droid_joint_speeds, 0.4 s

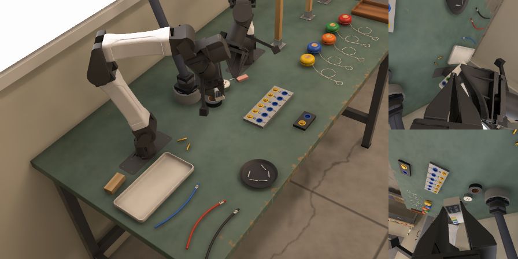R joints 38 -20 108 72 62 -86, 235 -111 191, -5 56 -83, -79 -53 -31, 26. L joints 58 -14 109 42 69 -103, 245 -33 219, 3 -72 -69, 19 -68 71, 3. Camera 903 -955 1081, -49 53 -69, 78 61 -9

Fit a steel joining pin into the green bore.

[0.00, 0.00, 0.00, 0.00, 0.00, 0.00, 0.79, 0.20, -0.04, 0.16, -0.18, 0.21, 0.19, 1.00]
